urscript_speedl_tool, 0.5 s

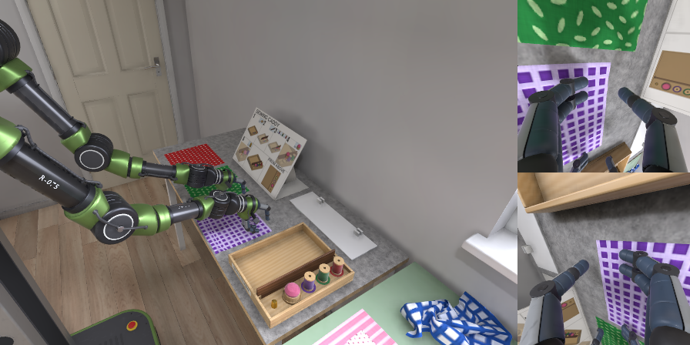R 12 795 843, 42 88 24, -76 48 -43, 43, tips 0 -30 145, 12 30 147, -12 30 147. L -86 796 1011, 42 88 25, 76 -48 44, 43, tips 0 30 146, 12 -30 147, -12 -30 147. Base. Camera 837, 0 56 83, 100 0 0

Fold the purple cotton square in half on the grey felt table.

speedl(in_tool([0.009, 0.211, -0.144, 0.02, 0.00, 0.00]), a=5) # right
rq_move(165) # right
set_thumb([0.000, 0.000, 0.000]) # right
set_index([0.000, 0.000, 0.000]) # right
set_middle([0.000, -0.002, -0.002]) # right
speedl(in_tool([0.008, -0.210, -0.143, -0.02, 0.00, -0.01]), a=5) # left
rq_move(166) # left
set_thumb([0.000, 0.000, 0.000]) # left
set_index([0.000, 0.003, -0.001]) # left
set_middle([0.000, 0.000, 0.000]) # left
set_base([0.000, 0.000, 0.000])
